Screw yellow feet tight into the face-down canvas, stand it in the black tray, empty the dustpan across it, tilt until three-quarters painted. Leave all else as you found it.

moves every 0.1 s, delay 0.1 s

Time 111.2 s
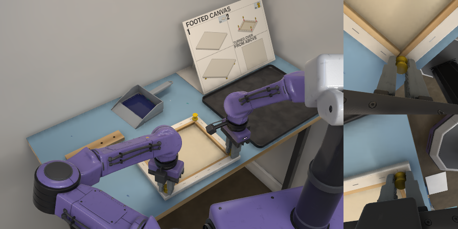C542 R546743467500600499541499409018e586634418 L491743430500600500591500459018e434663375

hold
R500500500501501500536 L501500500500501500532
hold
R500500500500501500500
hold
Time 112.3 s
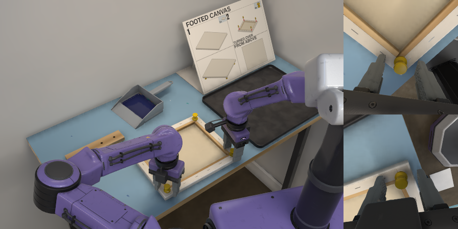C542 R546743468500600500538500407054e586634418 L491743431500600499592500461050e434662375

L500473500500456500500e500484495
L498466500500447500500
L496461502500442500500
L493458504500440500500
L491457506500440500500e504471490
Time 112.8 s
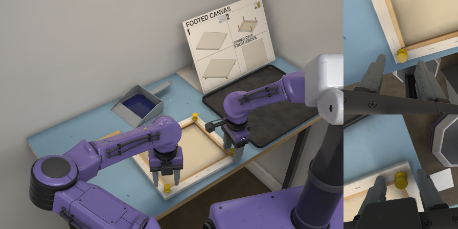C542 R546743468500600500538499407054e586634418 L490730431500600500597500526050e434653371

L489457507499440500500e504473489
L488457507499440500500e505474489
Re509500505 L489466506499452500500
R500500499e520503512 L493479504500470500500
Re530507519
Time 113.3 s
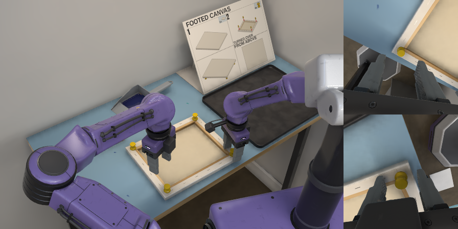C542 R546743467500600500538500407054e588634419 L486714434501600500548499588050e436643367

Re535512522
Re537515522
Re537520522
Re537524521
Re536528520
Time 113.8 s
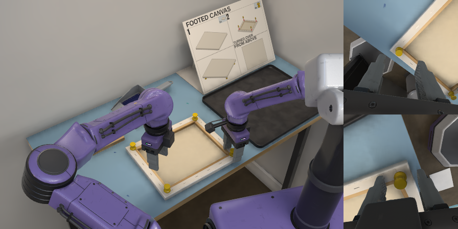C542 R546743467500600499538499407054e603640428 L485713434501600500543499590050e436643367

Re535532518
R500498501500499500500e532533515 L500498500500498500500
R501487501500493500500e526524510 L498488504500483499500
R499474500501484501500e520507503 L495474508501464497500
R485465494506471503500e511493498 L493464514502449493500
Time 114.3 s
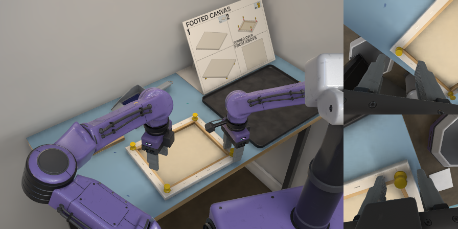C542 R546741468500600499541499409054e615651434 L485711435501600500535499594050e436641366

R468465485512460505500e502488496 L494460518503442488500
R448474475519452506500e490489496 L497463522503440483500
R436486470524450506500e479493497 L499468524502440480500
R429494467527450504500e468495496 L501473525500441477500
R427497467530451502500e460497494 L503476525498442475500
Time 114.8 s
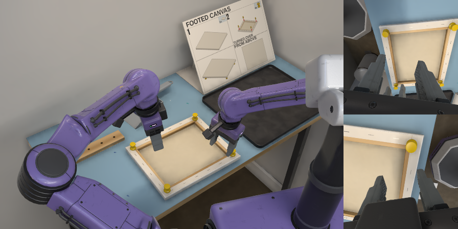C542 R530730460489598519584519450054e611647432 L483696443517598511454498589050e437636361

R427498465532452500500e452497490 L505478525496443472500
R428499464533453497500e446499486 L505479524493445471500
R430503462531455492500e442504483 L504478524490446469500
R434508462527457487500e442514482 L504478524487448467500
R445511465520463486500e449518483 L504480522484449467500
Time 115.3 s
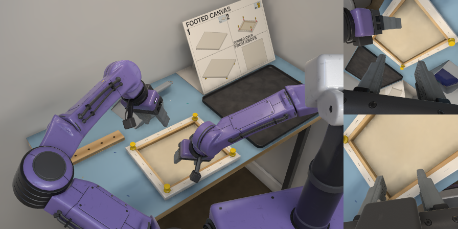C542 R500730446471584546595520523054e589648427 L485687453540588526410533528050e437635359

R458511472514471487500e461517485 L504482520482451468500
R475508482508482491500 L503485515482459472500
L503488512485468478500
L502493507490481486500
L501497504495490493500
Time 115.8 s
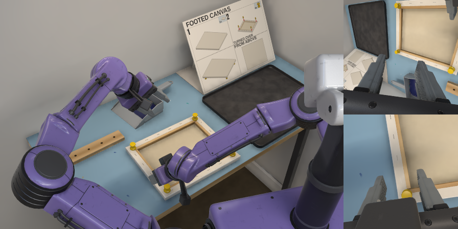C542 R486734437468581549584500555054e578652423 L486680460555576536433565464050e438634359

hold
hold
hold
R497508505
R494516510
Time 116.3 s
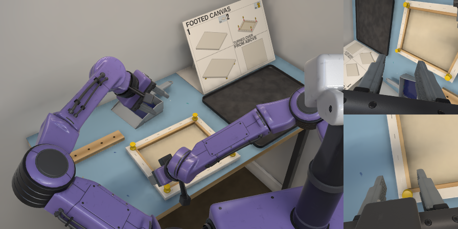C542 R486734437468581549584500555054e578653423 L486680460556574537438567459050e438634358

R491523514501500500500
R491524514e491523500
R491522513e495526502
R493518511e498528504
R496512508e501521504
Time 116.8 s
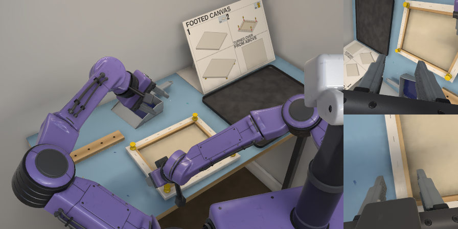C542 R482742442468581550584499555054e575662423 L486680460556574537438567459050e438634358

hold
hold
hold
hold
R500500500500500500460 L501500499500501500500
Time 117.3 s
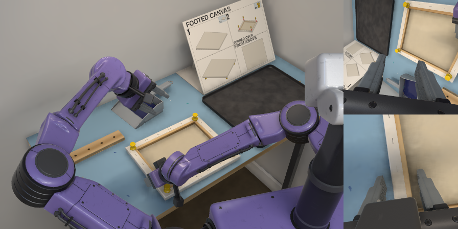C542 R482745444468581550584500555054e575665424 L487680460556574537438567459050e438633358

R500500500500500500460
R500500500500500500460 L501500499
R500498500499500500490
R501491500498500503490
R502481501496500506490
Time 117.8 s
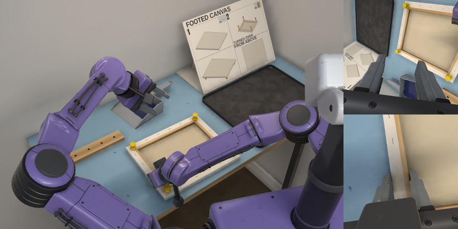C542 R482744444467581549584500555031e576665424 L487680460556574537438567460050e437634358

R504469502493500511500
R506459504491500514500e535483517
R509452506489500516500e544484519
R512449508488500517500e549488519
R515448510488501518500
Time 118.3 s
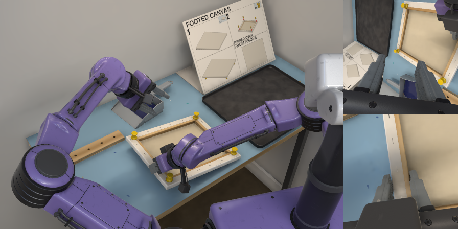C542 R484728446452579539581523554031e590658430 L487680460556574537438567460050e437634358

R518449512488501518500
R520450514488501518500
R522451515488501518500e554499508
R525453517488501518500
R527456518488500518500
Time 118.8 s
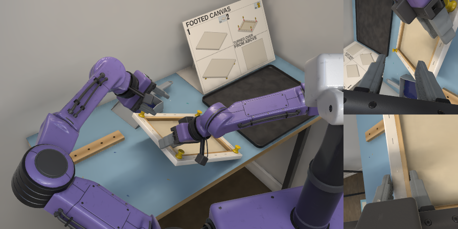C542 R492708451432569526571552547031e613656435 L487680460556574537438567460050e437634358

R528460519488500517500
R527465518489501516500
R523472516491501513500
R518479513494501509500
R511488508496501505500
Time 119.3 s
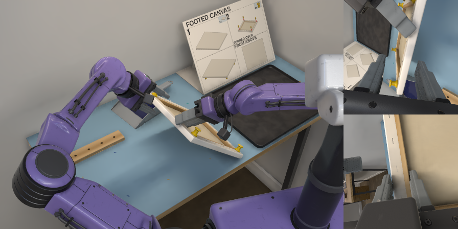C542 R503694458419555517557573538031e630660434 L487680460556574537438567460050e437634358

hold
hold
hold
L506507503
L512516507
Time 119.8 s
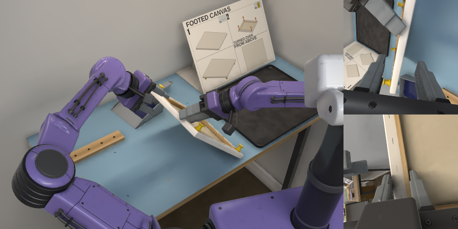C542 R504693459418554517556574536031e632660434 L487680460556574537438567460050e438634359

L518524511
L520528513
L520526513
L517523511
L514518509501500499500
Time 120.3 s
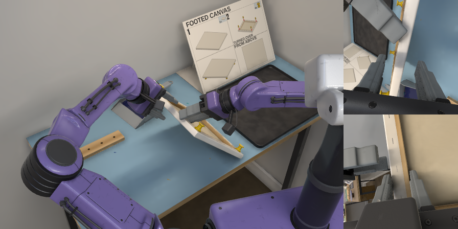C542 R504693459418554517556574536031e632660434 L495690465556575536437567460050e440634366

L512515507
L508510505
hold
hold
hold
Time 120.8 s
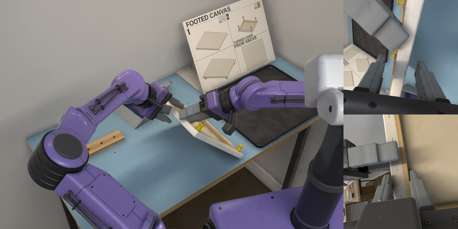C542 R504693459418554517556574536031e632660434 L498695467557574537438568460050e441635369

hold
L500500499500500500460
L500500499500500500460
L500500500500500501471
hold
hold
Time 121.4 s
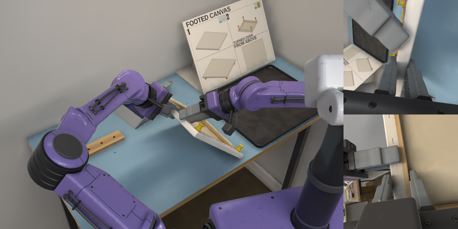C542 R504693459418554517556574536031e632660434 L498695467556574537438567460018e442635369

hold
R500499500500500500517 L500500500500500500500
hold
hold
hold
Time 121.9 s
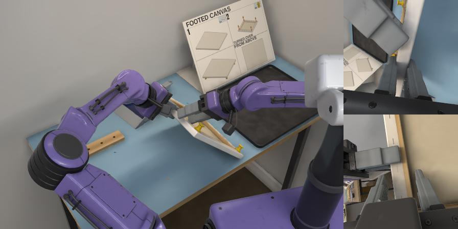C542 R504692459417554517556574536048e632660434 L498695467556574537438567460017e442635369

R506497498e507502499
R517490496e516500496
R532484496500500499500e531497491
R547481499501501497500e539493486
R558488506502504493500e544492482 L501498499
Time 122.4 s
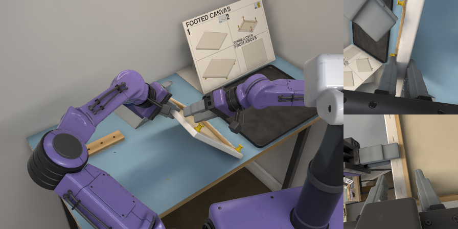C542 R512688458418555517557574536048e640659431 L498695467557574537438567460017e441635369

R566500515503507488500e545493479 L501495500
R571513523503510484500e541494478 L500492499
R574520529504512482500e539497477 L500489500500500500500
R575522531504512481500e536498477 L501487498500500500500
R576523531504513481500e531500478 L503485495500500502500e502494496
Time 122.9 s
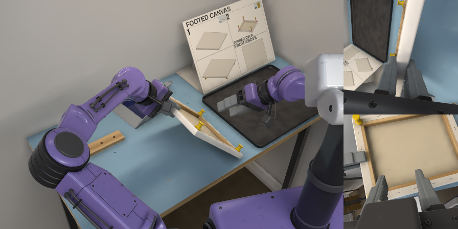C542 R541692466433568530575559531048e657657422 L498692467555575536437566460017e442634369

R577522531504513481500e528500478 L506484492499500503500
R577522531505513480500e525504480 L508484490498500504500
R577521530505513480500 L509477488501508508500
R577522530505513480500 L510465488510522515500
R577521530504513481500 L510456487518536521500
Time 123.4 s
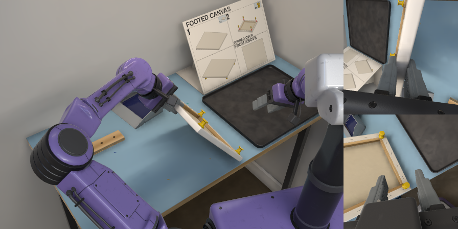C542 R572701479460580545592535519048e668659414 L501684463550581532427559465017e445628367

R577521530504513481500 L510454487522544523500
R570518527504511483500 L510458486522547523500
R558515522504510485500e509508491 L510466487521549523500e503498503
R540511515502507489500 L510474487520550522500e502501505
R522506508 L510481487519550521500e502502507
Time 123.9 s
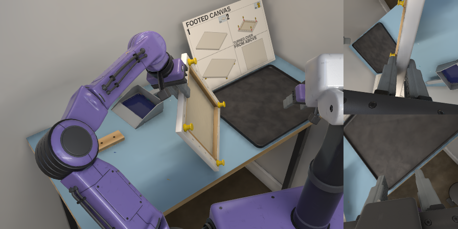C542 R599708489486584553599513506048e673661408 L505668458540588526412529537017e448626367

L510487487517551520500e501503507
L509492486516551520500e501504508
L510497486515552519500e501506509
L510500486514552518500e500507509
L510504487513553517500e500508510
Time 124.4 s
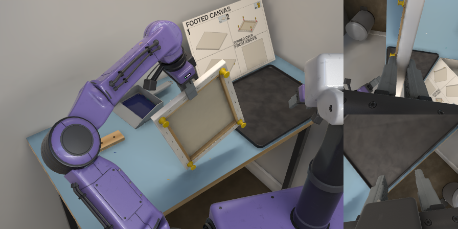C542 R601709490489584553599510505048e673662408 L509665452530593520459494591017e449627370

L509506487512553516500e500508511
L508506488511554515500e500510512
L507504489510554514500e500510512
L507500491510555512500e501510513
L506497492510555511500e501509512
